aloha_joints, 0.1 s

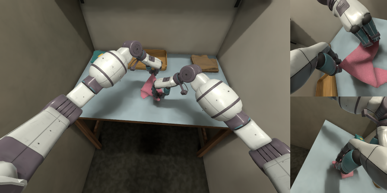R joints 45 31 -42 98 68 -68 -34, 641 -41 900, 3 8 -100, 29 95 8, 0, tips 22 51 150, 29 72 153, 6 68 152. L joints 59 21 -45 78 67 -64 -61, 807 0 945, 35 -3 -94, -5 100 -5, 0, tips 20 -48 154, 33 -62 155, 6 -57 153. Torso joints 554. Base. Camera 124 6 1528, 63 5 -78, 8 -100 0
[1.026, 0.362, -0.788, 1.355, 1.166, -1.114, -1.057, 0.00, 0.020, -0.048, 0.154, 0.033, -0.062, 0.155, 0.006, -0.057, 0.153, 0.778, 0.549, -0.728, 1.716, 1.183, -1.183, -0.591, 0.00, 0.022, 0.051, 0.150, 0.029, 0.072, 0.153, 0.006, 0.068, 0.152, 0.554, 0.000, 0.000, 0.000]

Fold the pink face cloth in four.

[1.028, 0.372, -0.785, 1.398, 1.146, -1.112, -1.029, 0.00, 0.024, -0.072, 0.145, 0.029, -0.047, 0.149, 0.007, -0.053, 0.150, 0.782, 0.566, -0.714, 1.768, 1.165, -1.200, -0.519, 0.00, 0.024, 0.063, 0.146, 0.029, 0.061, 0.150, 0.006, 0.066, 0.151, 0.554, 0.000, 0.000, 0.000]
